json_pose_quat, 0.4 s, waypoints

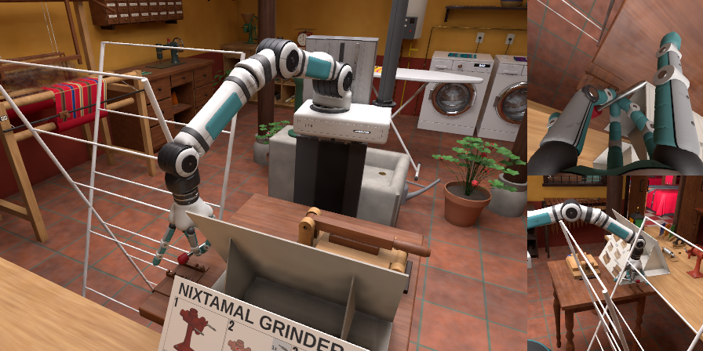R 720 -201 73, -6 7 -100, 46 89 4, 7, tips 0 -12 146, 95 -31 143, 6 9 146, -7 9 146, -100 -33 140. Base. Camera 1343 195 649, -84 -30 -45, -33 94 0
{"arm": {"position": [0.720, -0.201, 0.073], "rotation": [0.037, -0.233, -0.971, -0.029], "gripper": 0.007, "thumb": [0.000, -0.012, 0.146], "index": [0.095, -0.031, 0.143], "middle": [0.006, 0.009, 0.146], "ring": [-0.007, 0.009, 0.146], "little": [-0.100, -0.033, 0.140]}, "base": [0.000, 0.000, 0.000]}

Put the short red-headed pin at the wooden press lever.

{"arm": {"position": [0.662, -0.157, 0.083], "rotation": [0.108, -0.442, -0.889, -0.048], "gripper": 0.000, "thumb": [0.000, 0.000, 0.139], "index": [0.099, -0.032, 0.139], "middle": [0.000, 0.000, 0.140], "ring": [-0.001, 0.001, 0.140], "little": [-0.099, -0.032, 0.140]}}
